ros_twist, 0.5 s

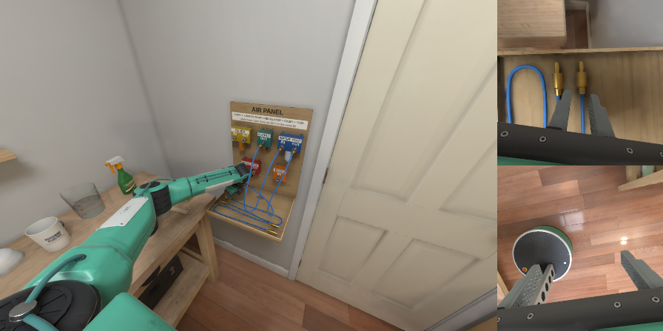R 370 -443 306, 0 0 -100, 0 -100 0, 110. L 721 425 42, 10 39 -92, 98 -21 1, 25. Base. Head 26 32. Camera 135 39 668, 77 37 -53, 43 -90 0

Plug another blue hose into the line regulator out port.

right_twist: {linear: {x: 0.000, y: -0.001, z: 0.000}, angular: {x: 0.00, y: 0.00, z: 0.00}}
right_gripper: {position: 0.110}
left_twist: {linear: {x: 0.008, y: 0.010, z: -0.051}, angular: {x: 0.00, y: 0.01, z: 0.04}}
left_gripper: {position: 0.025}
cmd_vel: {linear: {x: 0.000, y: 0.000}, angular: {z: 0.000}}
head: {pan: 0.00, tilt: 0.00}
